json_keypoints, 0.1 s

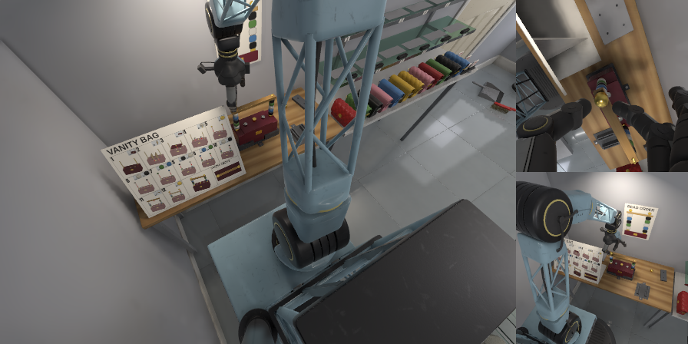R 600 -63 244, 0 0 -100, 88 -48 -1, 30, tips 0 -28 175, 30 103 172, 0 26 177, -30 106 171. Camera -1 170 799, 44 -25 -86, -49 -87 0
{"arm": {"points": [600.1, -63.6, 364.1, 577.7, -50.8, 244.2, 621.8, -75.1, 243.9], "thumb": [0.0, -27.9, 175.0], "index": [30.3, 103.4, 171.7], "middle": [0.0, 25.8, 177.5], "ring": [-30.3, 106.1, 170.9]}}

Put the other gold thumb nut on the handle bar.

{"arm": {"points": [601.8, -77.0, 373.9, 576.7, -65.0, 254.1, 626.1, -87.9, 253.8], "thumb": [0.0, -29.3, 176.0], "index": [30.3, 122.4, 158.7], "middle": [0.0, 28.0, 177.3], "ring": [-30.3, 120.1, 160.9]}}
